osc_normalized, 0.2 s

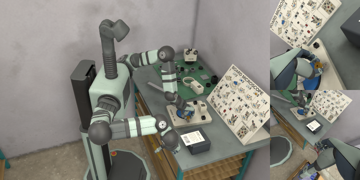R 378 -307 254, -48 5 -88, 71 60 -35, 81, tips 13 -10 103, 18 89 104, 3 90 105, -11 90 102. L 479 118 52, -1 2 -100, -80 -60 -1, 17, tips 13 -23 104, 20 -53 105, 5 -54 105, -8 -37 47. Base. Camera 432 -1028 1209, -19 75 -64, 98 21 -4

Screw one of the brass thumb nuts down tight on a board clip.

[0.000, 0.000, 0.000, 0.000, 0.000, 0.000, -1.00, 0.000, 0.000, 0.000, 0.000, 0.000, 0.000, 0.000, 0.000, 0.000, 0.000, 0.000, 0.000, 0.005, 0.001, -0.006, 0.000, 0.000, 0.000, 0.95, 0.000, 0.000, 0.000, 0.000, 0.000, 0.000, 0.000, 0.000, 0.000, 0.000, 0.000, 0.000, 0.000, 0.000, 0.000]
